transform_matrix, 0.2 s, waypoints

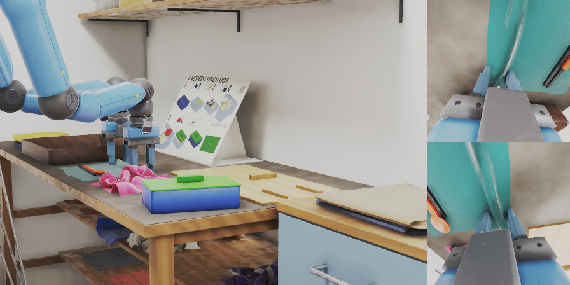R 492 -32 13, 1 0 -100, 100 -10 1, 39. L 511 156 13, 1 0 -100, -100 10 -1, 38. Base. Camera -421 -1777 344, 55 83 -13, 83 -55 -1
right matrix: 0.097 0.995 0.006 0.492 0.995 -0.097 -0.001 -0.032 0.000 0.006 -1.000 0.013; gripper: 0.039
left matrix: -0.097 -0.995 0.006 0.511 -0.995 0.097 0.002 0.156 -0.002 -0.006 -1.000 0.013; gripper: 0.038
base: 0.000 0.000 0.000

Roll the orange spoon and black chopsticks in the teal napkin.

right matrix: 0.096 0.995 -0.006 0.490 0.995 -0.096 -0.002 -0.033 -0.002 -0.006 -1.000 0.012; gripper: 0.026
left matrix: -0.096 -0.995 0.002 0.511 -0.995 0.096 0.003 0.156 -0.003 -0.001 -1.000 0.012; gripper: 0.027
base: 0.000 0.000 0.001
